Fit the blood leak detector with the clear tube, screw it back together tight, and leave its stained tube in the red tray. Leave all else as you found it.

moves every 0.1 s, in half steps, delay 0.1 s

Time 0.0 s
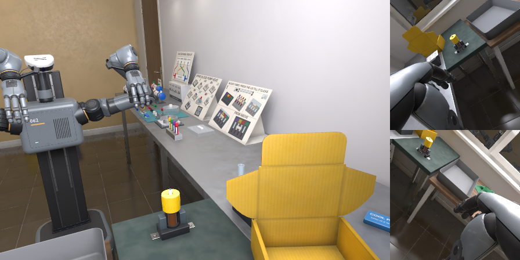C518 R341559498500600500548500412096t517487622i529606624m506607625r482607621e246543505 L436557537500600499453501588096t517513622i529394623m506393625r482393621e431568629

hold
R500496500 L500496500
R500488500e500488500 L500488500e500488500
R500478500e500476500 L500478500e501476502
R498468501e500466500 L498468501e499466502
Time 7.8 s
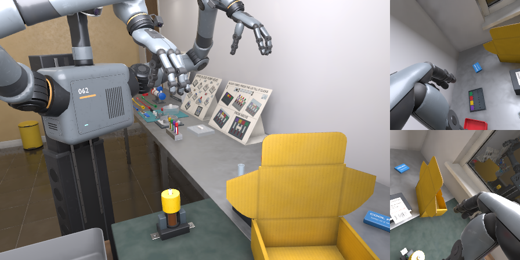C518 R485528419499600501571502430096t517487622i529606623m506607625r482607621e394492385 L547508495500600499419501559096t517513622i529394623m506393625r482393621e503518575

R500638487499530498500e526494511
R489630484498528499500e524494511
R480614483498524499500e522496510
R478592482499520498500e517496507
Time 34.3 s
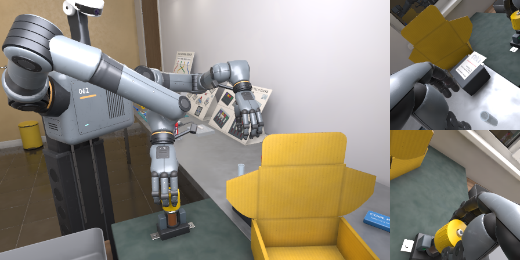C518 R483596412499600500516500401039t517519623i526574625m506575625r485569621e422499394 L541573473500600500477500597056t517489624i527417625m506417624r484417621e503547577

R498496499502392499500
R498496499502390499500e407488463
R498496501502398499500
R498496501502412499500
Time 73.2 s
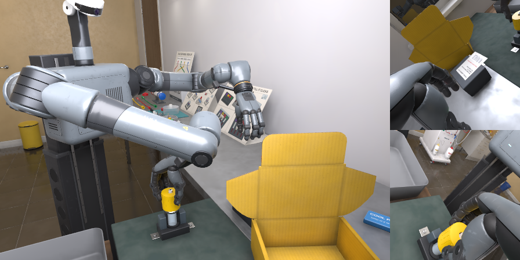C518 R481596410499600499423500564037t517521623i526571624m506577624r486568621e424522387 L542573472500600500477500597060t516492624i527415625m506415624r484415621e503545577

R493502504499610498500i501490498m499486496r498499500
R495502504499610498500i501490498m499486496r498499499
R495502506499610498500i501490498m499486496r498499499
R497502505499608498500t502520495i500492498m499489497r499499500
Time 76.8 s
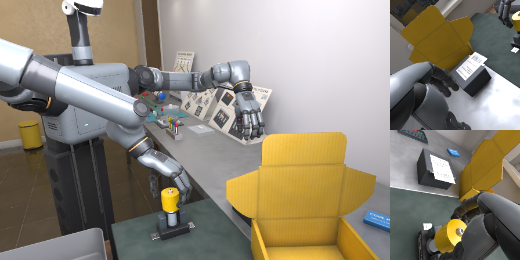C518 R482596412500600499597500477055t516511624i527582625m506583625r484583621e395497382 L542573472500600500477500597060t516492624i527415625m506415624r484415621e503545577

Rt500511500i499488500m500488500r501488500
Rt500502500i500499500m500499500r501494500
Rt501509499i500496499m500499499
Rt502521496i499490498m500496498
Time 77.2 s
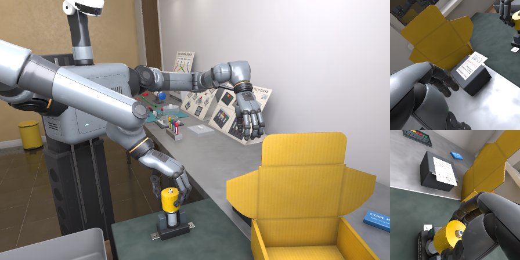C518 R483596412500600500598500479043t516516624i526575625m506576625r485571621e394497382 L542573472500600500477500597060t516492624i527415625m506415624r484415621e503545577

Rt503528493i499485497m500492498
Rm500492498
R500500500500518500500t503528492i498481496m500489497r500497500
R502500499500548500500
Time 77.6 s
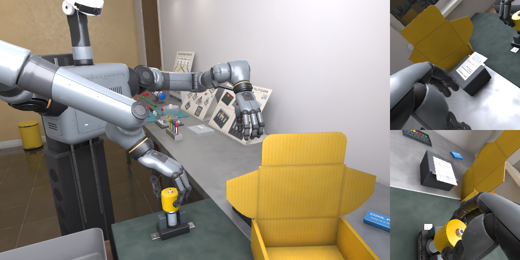C518 R482596412500600500597500477040t516520623i526576625m506576625r485571621e394498382 L542573472500600500477500597060t516492624i527415625m506415624r484415621e503545577

R501500498500576500500e553496517
R501500498500596500500
R501500498498606501500
R499500496498610501500
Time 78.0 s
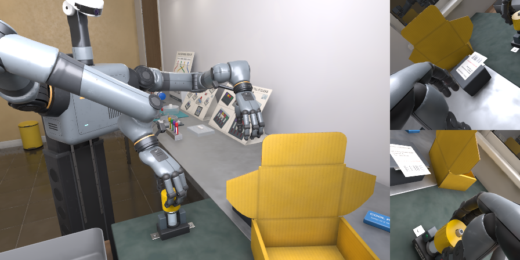C518 R482596413500600501567500426040t516519623i526575625m506576625r486568621e404497385 L542573473500600500477500597060t516492624i527415625m506415624r484415621e503545577

R499500496500610500500e582518538
R499498496500610500500
R499498496500610500500
R497500497500610500500
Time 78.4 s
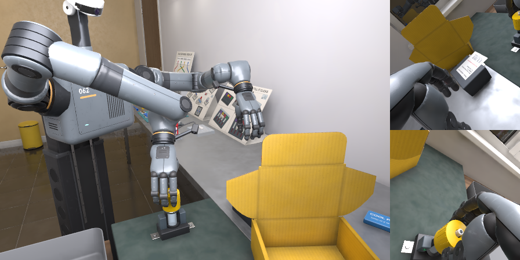C518 R483596413500600500490500400040t516519623i526574625m506575625r486568621e422502392 L542573472500600500477500597060t516492624i527415625m506415624r484415621e503545577

R497500497500610500500
R498498499500610500500
R498498499500608500500
R498500499500608500500
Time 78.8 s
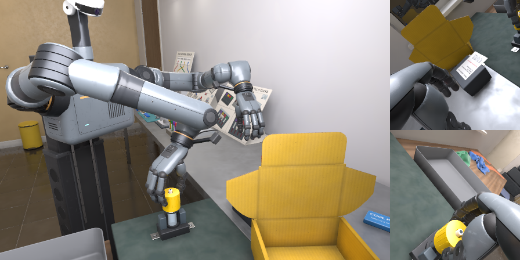C518 R483597412500600500420500440040t515519623i526574625m506575624r486568621e430512395 L542573472500600500477500597060t516492624i527415625m506415624r484415621e503545577

R496500499500608500500e497532489
R496500499499608498500
R498500499499610498500
R498500499501610498500t505529492i499483496
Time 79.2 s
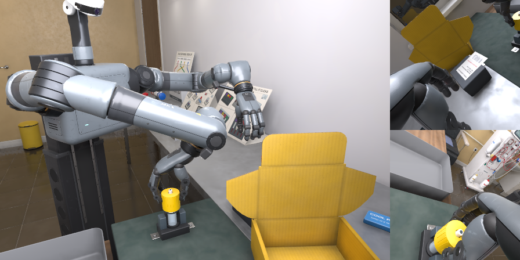C518 R483597412500600499402500517040t515519623i526574625m506575624r486568621e430519393 L542573472500600500477500597060t516492624i527415625m506415624r484415621e503545576

R498500499501610498500
R498500499501610498500
R498500499499610498500
R498502501499610498500e414490457
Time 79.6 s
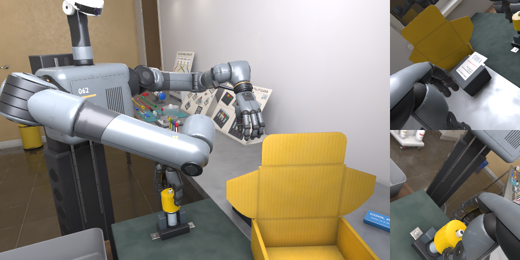C518 R482597412500600500446500584040t515519623i526574625m506575624r486568621e420524384 L542573472500600500477500597060t516492624i527415625m506415624r484415621e503545577

R498502499499610498500
R499500498499610498500
R499502498501602498500t503515497i499491498m500495499
R499502498499588496500t500499500i500499500m500499500
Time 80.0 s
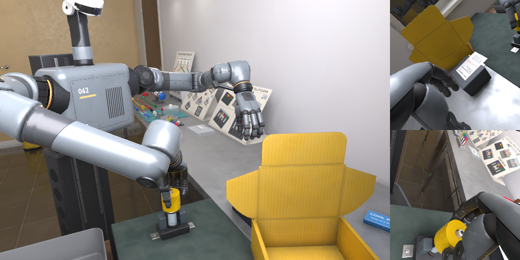C518 R482596412499600500525500597040t515519623i526574625m506575624r486568621e401522376 L542573472500600500477500597060t516492624i527415625m506415624r484415621e503545577

R499500498499564496500i500501500m500501500r500501500
R499500498499532498500t500498500i500501500m500501500r500502500
R499502498499492498500t500498500i500502500m500502500r500503500
R499502498499452498500t500497500i500502500m500502500r500504500
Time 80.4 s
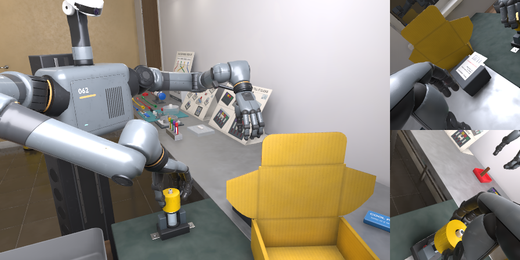C518 R482596412500600500558500581044t515517623i526577625m506578625r485569621e391518374 L542573472500600500477500597060t516492624i527415625m506415624r484415621e503545577

R499502498500422500500t501492500i501508500m500508500r499511500
R502500499498402501500i501509500m500509500r499511500e580516518
R502498501498394501500t501495500i501506500m500506500r499511500
R502498501500390500500t501499500i500501500m500501500
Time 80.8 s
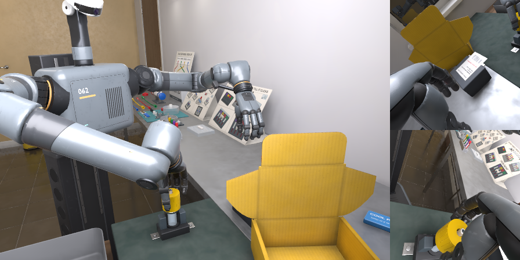C518 R482597412500600500501500600059t516510623i527585625m506585625r484580621e401522376 L542573472500600500477500597060t516492624i527415625m506415624r484415621e503545576

R501498502501390502500i500498500m500498500
R500498500498390501500
R500500500498390501500
R501498502498390501500
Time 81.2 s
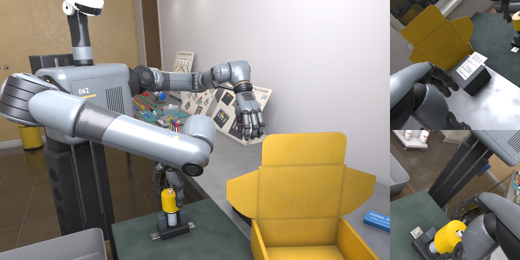C518 R482597412501600501427500568058t517509623i527584625m506585625r484584621e420525384 L542573472500600500477500597060t516492624i527415625m506415624r484415621e503545577

R501498502498390501500e549470544
R500498500498390499500
R500498500498390499500
R499500498498388501500
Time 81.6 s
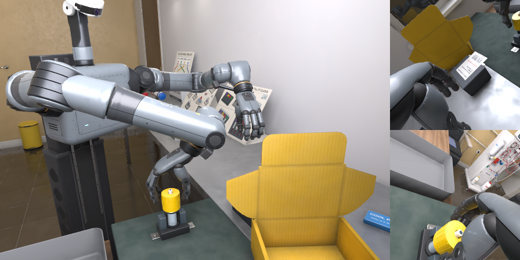C518 R482597412500600501400500493058t517509623i527584625m506584625r484584621e430520393 L542573472500600500477500597060t516492624i527415625m506415624r484415621e503545576

R499500498498388501500
R500500500498390501500
R500498500498392501500
R500498500500392500500e468450491
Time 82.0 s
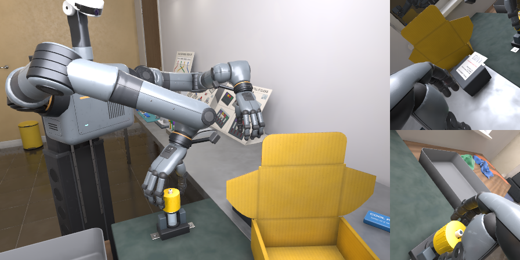C518 R482597412500600500439500421058t517509623i527584625m506584625r484584621e430511395 L542573472500600500477500597060t516492624i527415625m506415624r484415621e503545576

R500498500500392500500
R498500501500390500500
R498500501500392500500
R498500501500392500500
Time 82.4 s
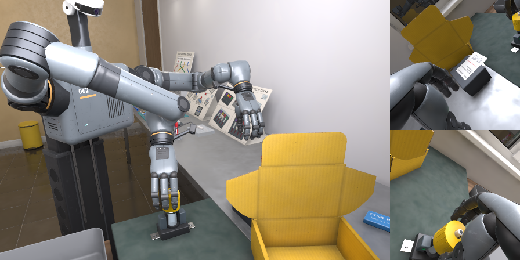C518 R482597412500600500517500402058t517509623i527584625m506584625r484584621e421502391 L542573472500600500477500597060t516492624i527415625m506415624r484415621e503545577

R498500501501392502500
R498500501501392502500e411490468
R500500500502398499500
R500500500502412499500
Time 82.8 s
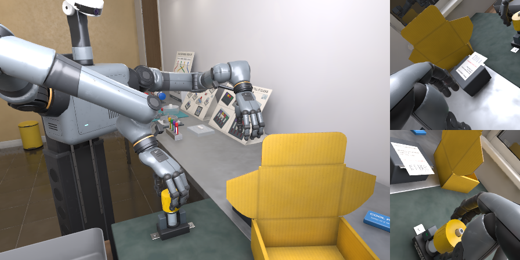C518 R482597413499600499584500446058t517509623i527584625m506584625r484584621e403498384 L542573472500600500477500597060t516492624i527415625m506415624r484415621e503545576

R499500498502440499500t500506500i500495500m500494500r500495500
Rt500512500i499489500m500489500r501489500
Rt500512500i499489500m500488500r501488500
Rt500511500i499488500m500489500r501488499
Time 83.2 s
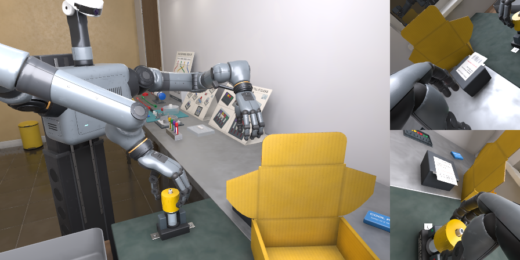C518 R482597412500600500598500479044t517517624i526577625m506577625r485578622e393499381 L542573472500600500477500597060t516492624i527415625m506415624r484415621e503545576

Rt500502499i500498499m500499499r500496499
R498500501500500500500t501514497i500493498m500497498
Rt503525494i499488497m500494497
R500500500500518500500t503527494i499485497m500492498
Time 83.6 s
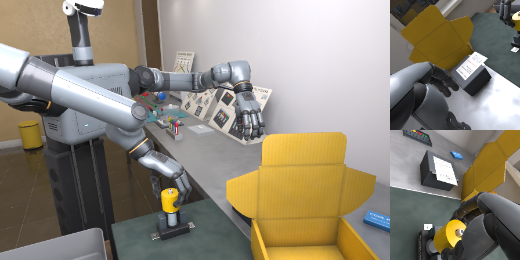C518 R482597412500600500598500479041t517519623i526576625m506576625r485571621e393499381 L542573472500600500477500597060t516492624i527415625m506415624r484415621e503545576

R500500500500548500500t503528493i499482496m500489497r500499500e532494509
R501500498500576500500r500497500
R501500498500596500500
R501498498498608501500e589504534
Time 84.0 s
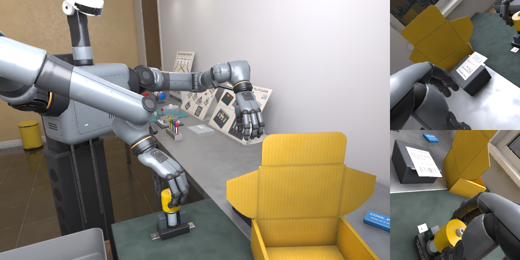C518 R482597413500600501581501441039t516520623i526576625m506576625r485570621e400498383 L542573472500600500477500597060t516492624i527415625m506415624r484415621e503545577

R501498496498610501500
R501498496498610499500
R499498496498610499500
R499498496500610500500e561532530
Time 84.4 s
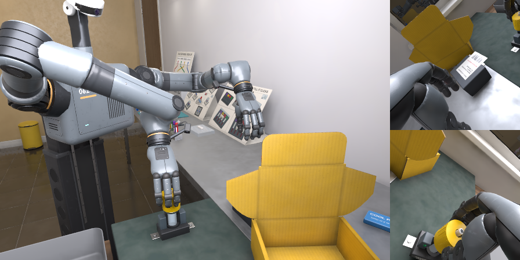C518 R483597413500600500511500401039t516519624i526575625m506575624r485568621e418501390 L542573472500600500477500597060t516492624i527415625m506415624r484415621e503545577

R499498496500610500500
R497498497498608501500
R497498497500608500500
R497500497500610500500
